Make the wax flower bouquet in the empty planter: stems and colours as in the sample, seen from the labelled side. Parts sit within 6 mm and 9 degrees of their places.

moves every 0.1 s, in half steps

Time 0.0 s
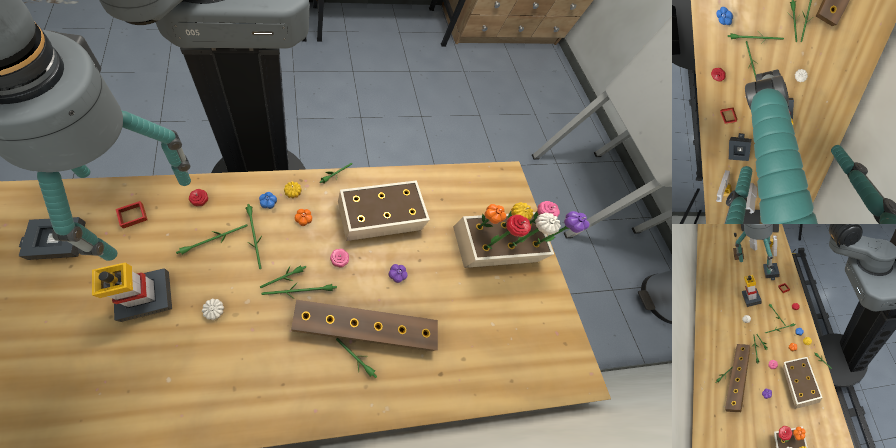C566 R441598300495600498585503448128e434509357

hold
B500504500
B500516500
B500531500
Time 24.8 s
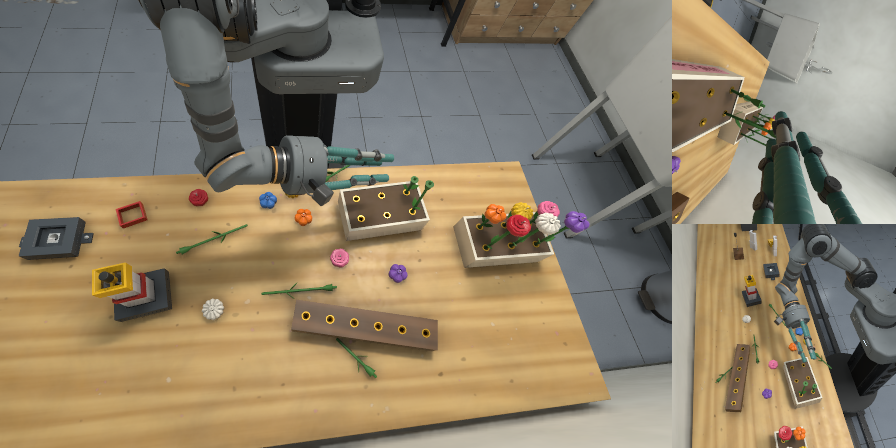C566 R532635344592531524490459591032e462559350

R436508541487474535500
R436518541487472535500
R438534539487472533500
R440548537489474532500
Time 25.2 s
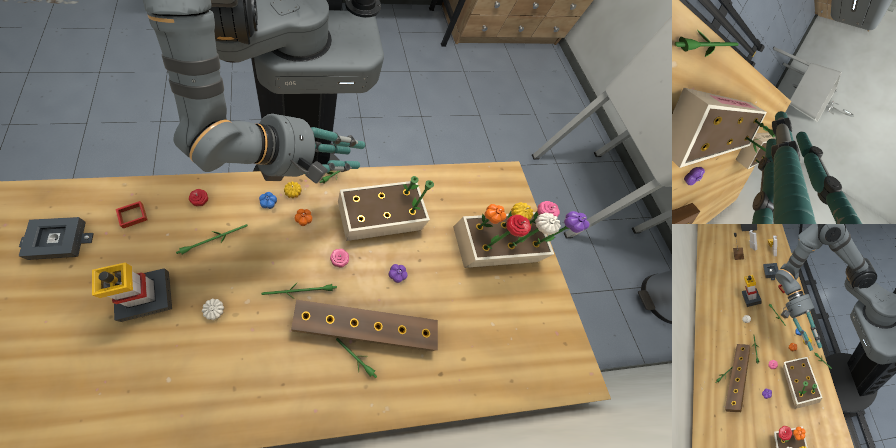C566 R518640353575556535483464592032e460550359

R444568536491474530500
R451584532491476526500
R465590522495484518500
R480584511497492512500e511542466
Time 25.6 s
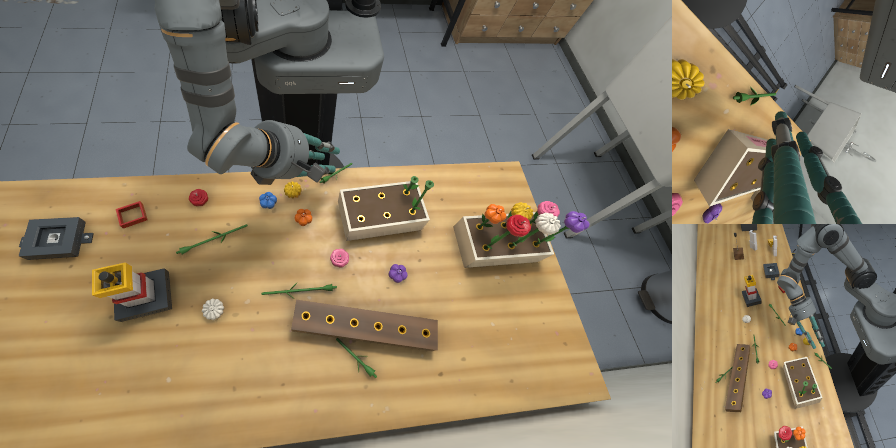C566 R507656359558570542476465591032e462553355

R490568506498496506500
R496546502
R500524500
hold
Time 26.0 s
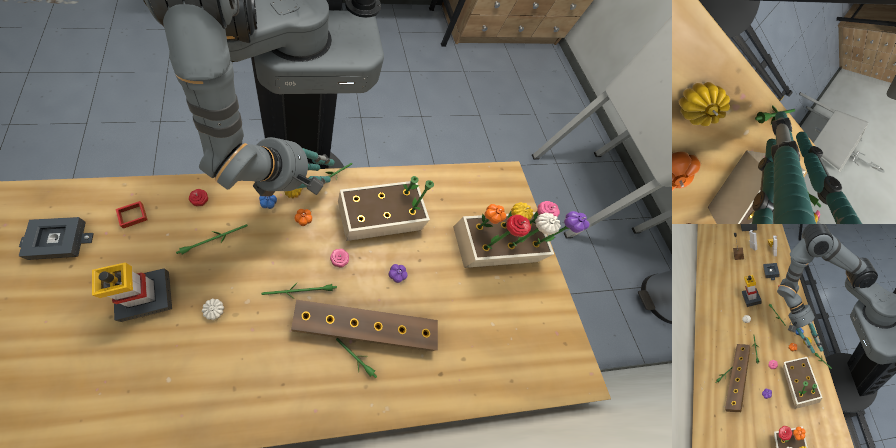C566 R506667360555571543475465590032e463560349

hold
hold
R504518502
R506536504
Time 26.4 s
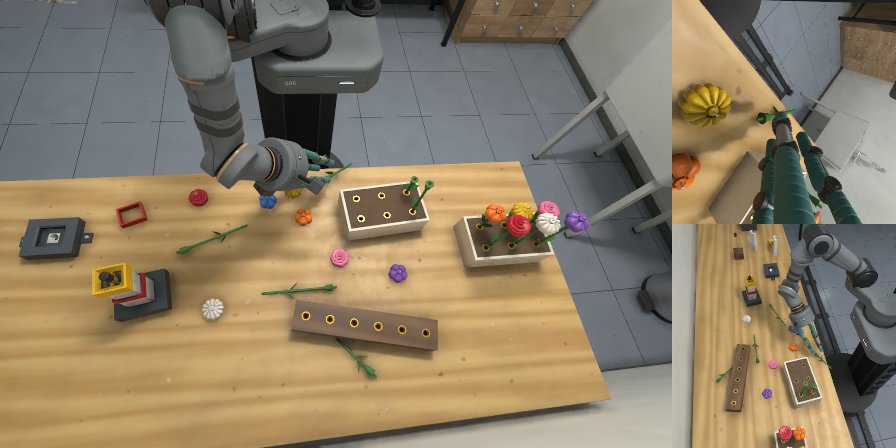C566 R507669360555572543475465590032e464561349

R508540506
R506534506
R504524504
R502516502498500502481
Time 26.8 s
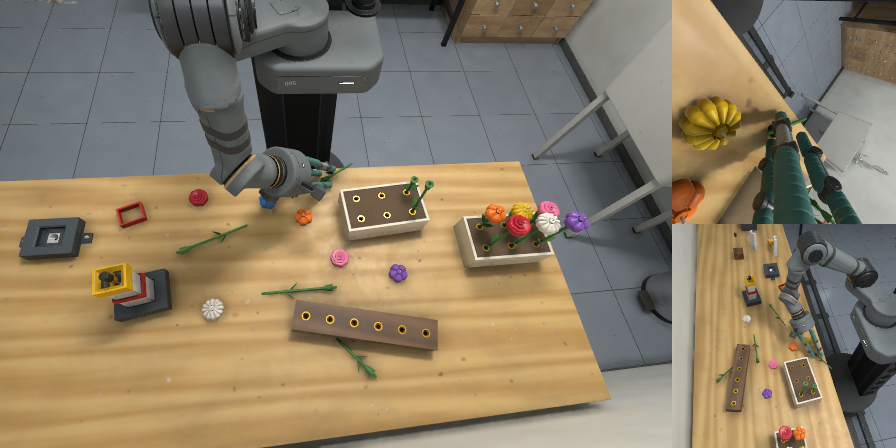C566 R508676361555572543475465590032e465567345

R502508500
R500506502
R500504504
hold
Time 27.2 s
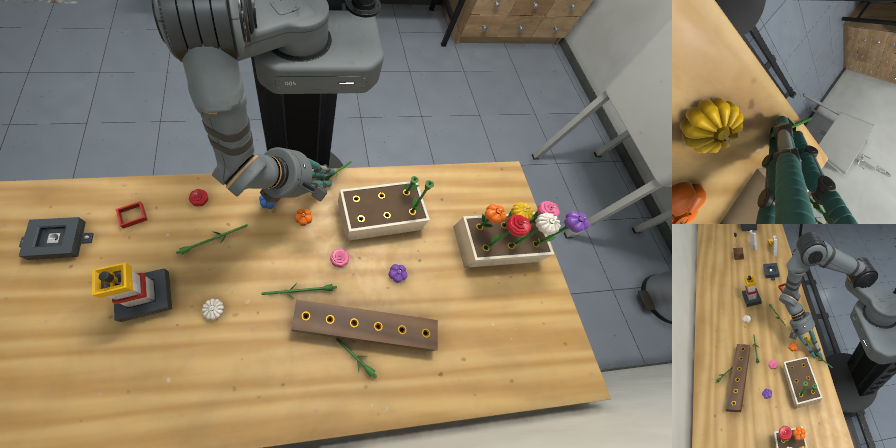C566 R508677361555572542475466591018e466567345

hold
R500502500
R500498500
R500482500
